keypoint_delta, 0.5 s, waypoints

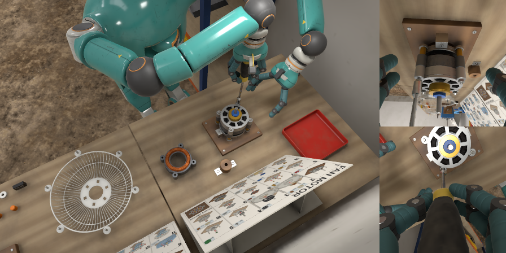R 146 680 529, 0 100 0, -100 0 0, 15, tips 0 -17 145, 12 15 145, -12 16 146. L 223 804 525, -50 82 -28, 48 -1 -88, 105, tips 0 61 146, 12 -60 147, -12 -61 147. Base. Camera 930, -2 88 47, 100 3 0

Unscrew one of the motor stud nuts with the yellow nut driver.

R500495498476500483524500517t500522490i500479490m500480491 L500500500502500497498500505t500501500i500500500m500500500 B500500500
